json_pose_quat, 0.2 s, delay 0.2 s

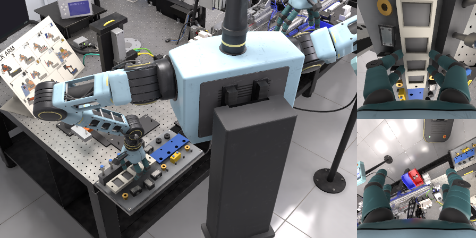R 291 -347 496, 0 0 -100, 0 100 0, 112, tips 19 -66 131, 19 66 131, -19 66 131, -19 -66 131. L 241 260 44, 7 4 -100, 87 49 8, 46, tips 19 31 130, 19 -31 131, -19 -31 131, -19 31 131. Base. Camera -758 396 1180, 71 -22 -67, -30 -95 0
{"right": {"position": [0.291, -0.347, 0.496], "rotation": [0.001, 0.000, -1.000, -0.001], "gripper": 0.112, "thumb": [0.019, -0.066, 0.131], "index": [0.019, 0.066, 0.131], "middle": [-0.019, 0.066, 0.131], "ring": [-0.019, -0.066, 0.131]}, "left": {"position": [0.241, 0.260, 0.044], "rotation": [0.021, 0.503, 0.864, 0.032], "gripper": 0.046, "thumb": [0.019, 0.031, 0.130], "index": [0.019, -0.031, 0.131], "middle": [-0.019, -0.031, 0.131], "ring": [-0.019, 0.031, 0.131]}, "base": [0.000, 0.000, 0.000]}

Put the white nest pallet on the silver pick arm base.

{"right": {"position": [0.289, -0.347, 0.496]}, "left": {"position": [0.275, 0.237, 0.139], "rotation": [0.020, 0.503, 0.864, 0.033], "gripper": 0.031, "thumb": [0.019, 0.010, 0.125], "index": [0.019, 0.001, 0.120], "middle": [-0.019, 0.001, 0.120], "ring": [-0.019, -0.001, 0.119]}}
